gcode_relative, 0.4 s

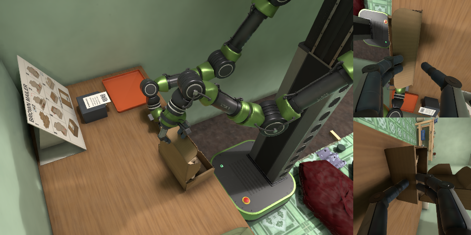R 567 -109 59, -8 94 -32, -3 32 95, 13, tips 0 -16 145, 12 15 147, -12 14 146. L 616 11 233, -11 -1 -99, 99 8 -11, 37, tips 0 28 146, 12 -27 147, -12 -26 146. Base. Camera 915 513 1019, -34 -56 -76, -88 46 5

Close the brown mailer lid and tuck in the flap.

T1 G91 G1 X0.0 Y0.0 Z0.0 A0.0 B0.0 C0.0 S0.3
T2 G91 G1 X-35.3 Y-2.8 Z-19.6 A-0.5 B7.0 C0.0 S37.4
